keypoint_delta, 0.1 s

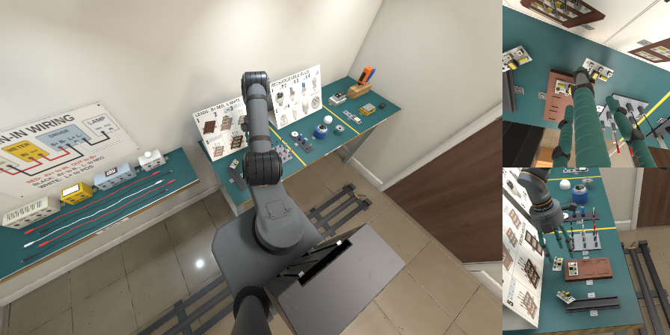R 24 820 658, 7 98 -18, -3 18 98, 72. Camera 893, 0 85 53, 100 0 0

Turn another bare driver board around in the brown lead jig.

R498506531528489488488503479
